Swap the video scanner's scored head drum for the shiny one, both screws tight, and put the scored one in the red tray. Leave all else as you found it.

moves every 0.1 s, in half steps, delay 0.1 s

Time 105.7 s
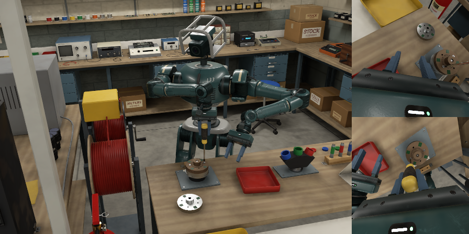C525 R529682590500600500402500521029e472640637 L559705570458571443420500559050e650656630

R498500501500618500500
R498500501500618500500
R498500501500620500500
R496498501500620500500
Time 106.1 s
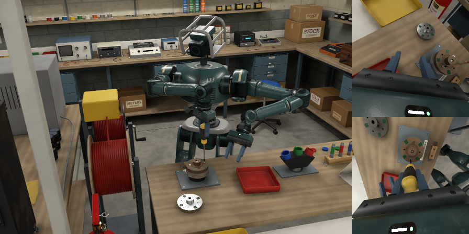C525 R529682590500600500453500588029e472639637 L559705570458571443420500559050e650656630

R499498503500618500500
R499500503500618500500
R501500502500618500500
R501500502500618500500
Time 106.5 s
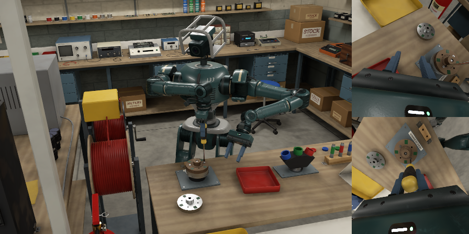C525 R528682590500600500537500593029e471638638 L559705570458571443420500559050e650656630

R501500504500618500500
R501500504500620500500
R501498502500620500500
R501498502500618500500
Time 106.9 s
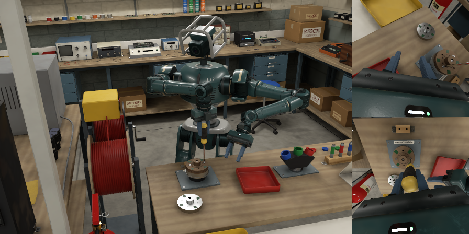C525 R529682591500600500595500531029e471636638 L559705570458571443420500559050e650656630

R503500501500618500500
R502500499500618500500
R502500499502616499500
R502500499500606500500
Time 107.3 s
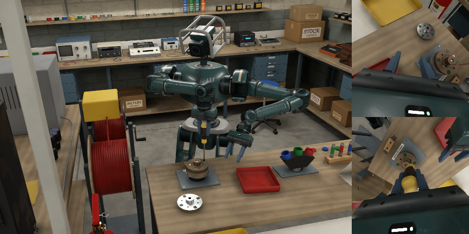C525 R529682591500600500586500448029e471634639 L559705570458571443420500559050e650656630

R503502501500590500500
R503510501500556500500
R500516500500518500500
R497512499500460500500
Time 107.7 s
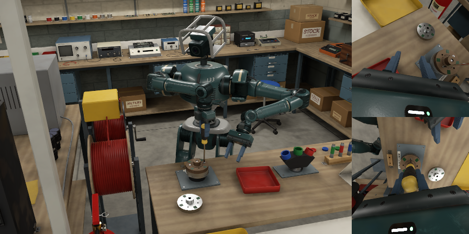C525 R529684591500600500547500412029e471633639 L559705570458571443420500559050e650656630

R497506499500410500500
R497506499500384500500
R497506499500378500500
R497506499500378500500
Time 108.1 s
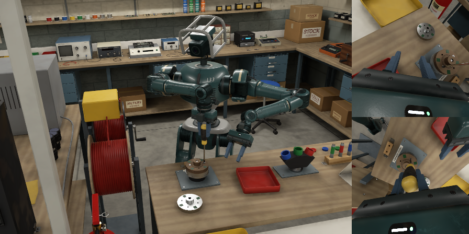C525 R529684591500600500594500467029e471635638 L559705570458571443420500559050e650656630

R497506499500378500500
R497506499500378500500
R497506497500376500500
R499506496500376500500
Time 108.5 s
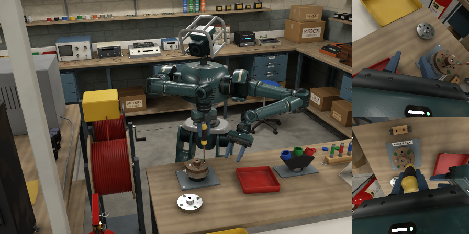C525 R529684591500600500591500542029e471637638 L559705570458571443420500559050e650656630

R499506496500378500500
R499506498500378500500
R499506498500378500500
R501506497500378500500
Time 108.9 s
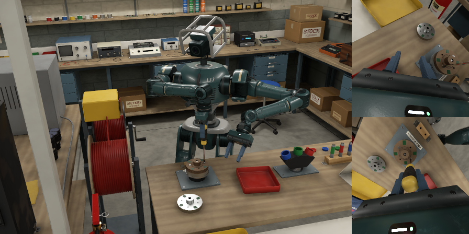C525 R529684591500600500526500597029e471638638 L559705570458571443420500559050e650656630

R501506497500378500500
R501506497500378500500
R501506497500378500500
R502506499500378500500
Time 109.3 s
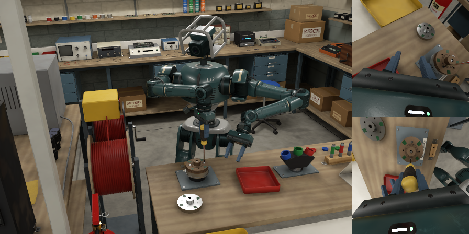C525 R529684590500600500442500582029e471640637 L559705570458571443420500559050e650656630

R502506499500378500500
R502506499500376500500
R502506499500378500500
R501506502500378500500
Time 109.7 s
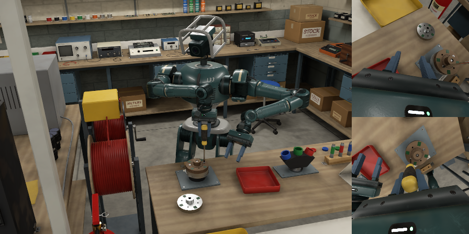C525 R529684590500600500400500496029e472641637 L559705570458571443420500559050e650656630

R501506502500386500500
R500506500500426500500
R500506500502470499500
hold
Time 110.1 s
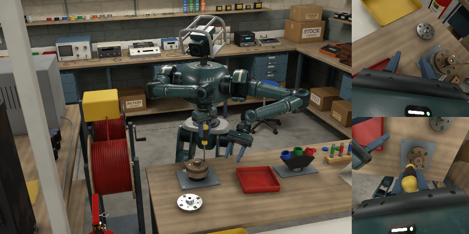C525 R530684590500600500416500446029e472642637 L559705570458571443420500559050e650656630

hold
R500496500500514500500
R500488500500536500500
R499486498500570500500
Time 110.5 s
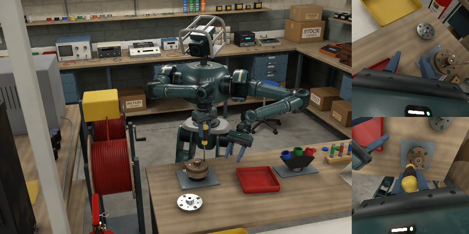C525 R529683590500600500412500452029e472642637 L559705570458571443420500559050e650656630

R497492499500600500500
R497498499500614500500
R497500499500618500500
R498500501502618499500
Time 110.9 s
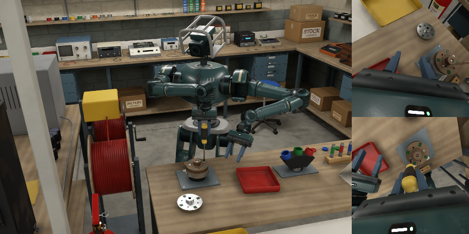C525 R529682590500600500402500521029e472640637 L559705570458571443420500559050e650656630

R498500501502618499500
R498500501500618500500
R498498501500618500500
R498498501500618500500
